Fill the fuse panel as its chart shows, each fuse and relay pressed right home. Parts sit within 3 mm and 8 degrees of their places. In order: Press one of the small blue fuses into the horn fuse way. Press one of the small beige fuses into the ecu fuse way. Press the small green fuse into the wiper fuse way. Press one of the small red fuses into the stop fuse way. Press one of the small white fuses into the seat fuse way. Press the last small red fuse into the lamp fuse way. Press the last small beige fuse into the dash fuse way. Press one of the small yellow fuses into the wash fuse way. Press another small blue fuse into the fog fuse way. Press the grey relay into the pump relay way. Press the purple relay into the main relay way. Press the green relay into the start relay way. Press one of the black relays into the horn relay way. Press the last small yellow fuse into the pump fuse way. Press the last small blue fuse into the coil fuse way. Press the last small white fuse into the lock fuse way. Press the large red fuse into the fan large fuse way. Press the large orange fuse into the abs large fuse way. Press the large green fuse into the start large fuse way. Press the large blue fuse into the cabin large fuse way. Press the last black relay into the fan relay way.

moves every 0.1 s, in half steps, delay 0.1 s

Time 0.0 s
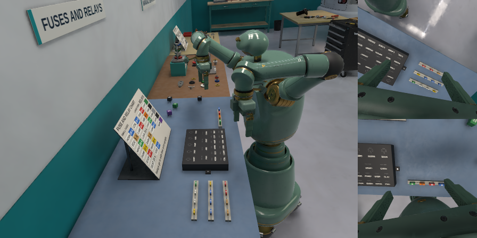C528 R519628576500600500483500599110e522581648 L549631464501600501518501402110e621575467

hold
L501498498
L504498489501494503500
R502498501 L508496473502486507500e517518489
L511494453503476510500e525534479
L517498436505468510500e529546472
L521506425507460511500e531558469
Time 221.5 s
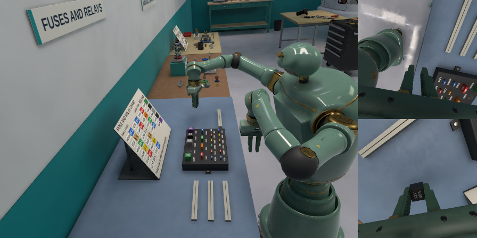C528 R508665587500600501467501406027e571611622 L559654458500600500400500509015e570614387

R492498435498462499500
R492498435499462502500
R493498433499462502500
R493498433500462500500
R492500435500462500500
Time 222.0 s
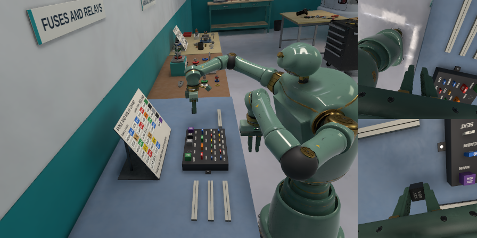C528 R505665569500600501503501400027e562609614 L559654458500600500400500509015e570614387

R492500435498462499500
R493498433497462501500
R493498433499462502500
R493498433500462500500
R492498435500462500500
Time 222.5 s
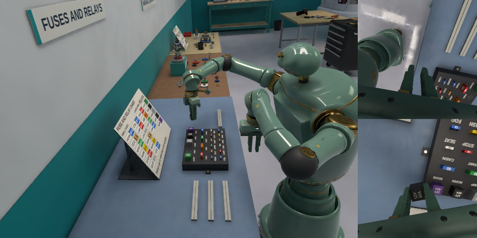C528 R503665553500600500535500406027e555608605 L559654458500600500400500509015e570614387

R492498435499462502500
R493498433499462502500
R493498433500462500500
R493500433500462500500
R492500435498462499500
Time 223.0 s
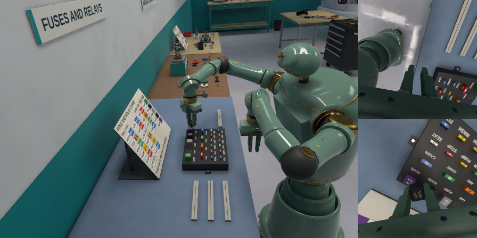C528 R500665535500600501567500425027e547606591 L559654458500600500400500509015e570614387

R492498435498462499500
R493498433499462502500
R493498433499462502500
R492498435499462502500
R492498435500462500500
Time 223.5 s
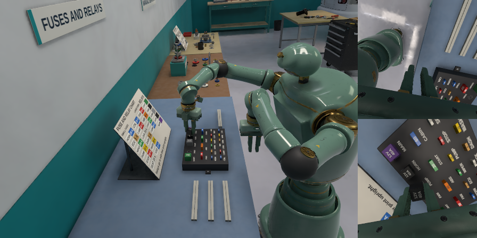C528 R497665517500600500589500454027e542606575 L559654458500600500400500509015e570614387

R493500433500462500500
R494504436499464502500
R493512438497466501500
R494524453497472501500
R498536476499486502500
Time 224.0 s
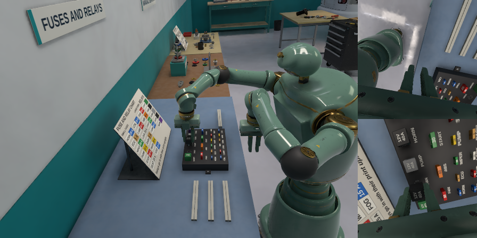C528 R495667499501600500599499487027e541608557 L559654458500600500400500509015e570614387

R500532494500496500500
R500514500500498500500
hold
hold
R502498501
hold
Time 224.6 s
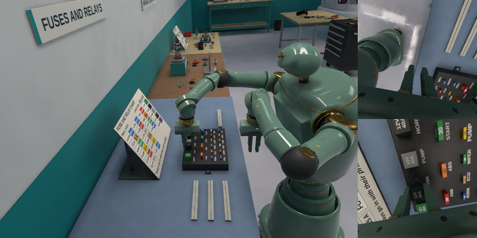C528 R495672497500600500600500491027e540611553 L559654458500600500400500509015e570614387

hold
R500500504500502500500
R502500507
R502504505
R501506503
R500508500
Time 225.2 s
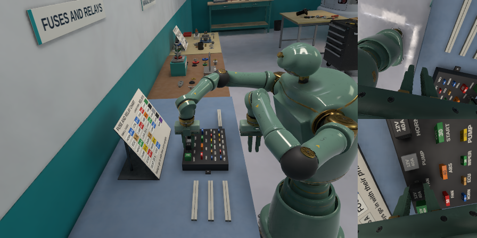C528 R495673498500600500600500491027e540612554 L559654458500600500400500509015e570614387

R500510500
R502510501
R502508501
R502508501
R502510501
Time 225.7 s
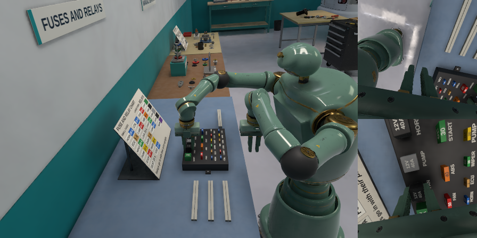C528 R495676499500600500600500490027e540613555 L559654458500600500400500509015e570614387

R500514500
R500516500
R500518500
R502520501
R502522501
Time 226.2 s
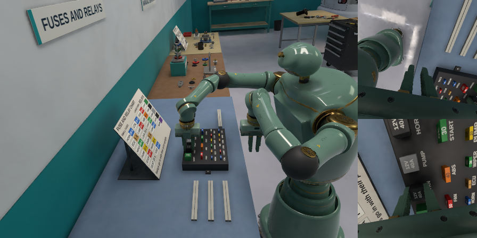C528 R495677499500600500600500490027e539614555 L560654458500600500400500509015e570614387

R500522500
hold
hold
hold
R502506501
R502496501
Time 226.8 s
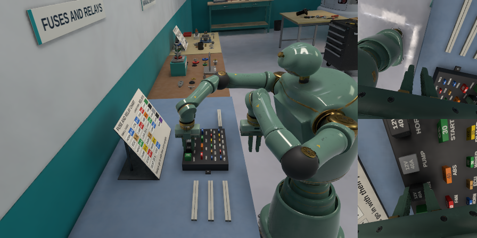C528 R495678499500600500600500490027e539614554 L560654458500600500400500509015e570614387

R502492501
hold
hold
hold
R503496499500500500514
R502498501500500500511
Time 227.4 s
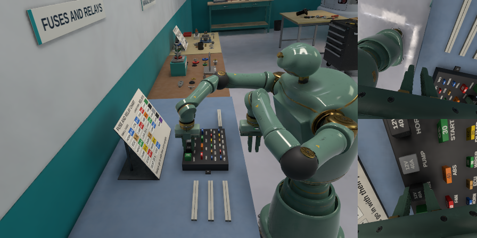C528 R495678499500600500600500490027e539614555 L559654458500600500400500509015e570614387

hold
R500498500
R500478500
R504456500
R517440500
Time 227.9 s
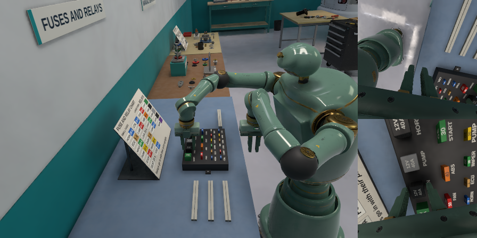C528 R495674499500600500600500490038e540613554 L559654458500600500400500509015e570614387

R533434502500500500528
R558436504
R581438505
R592440504
R594440505
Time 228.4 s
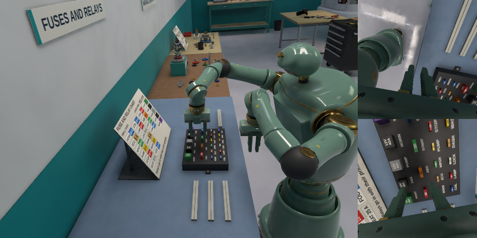C528 R509657499499600500600501490064e542601562 L559654458500600500400500509015e570614387

R592444506
R583454505
R559484503
R533514502
R513520500
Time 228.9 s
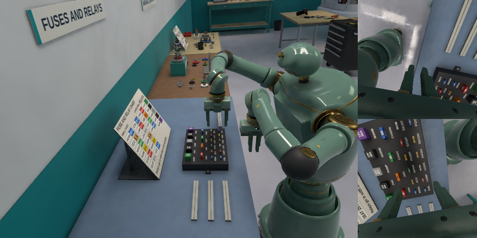C528 R529648500499600500600501490066e546593570 L559654458500600500400500509015e570614387

R504508500
hold
hold
hold
hold
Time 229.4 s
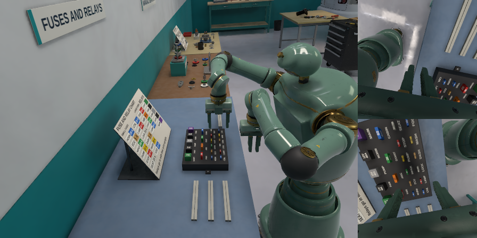C528 R530649499500600500600500490066e546594570 L559654458500600500400500509015e570614387

hold
hold
hold
hold
hold
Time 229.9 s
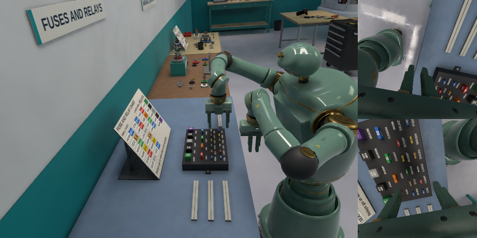C528 R530649499500600500600500490066e546594570 L559654458500600500400500509015e570614387

done
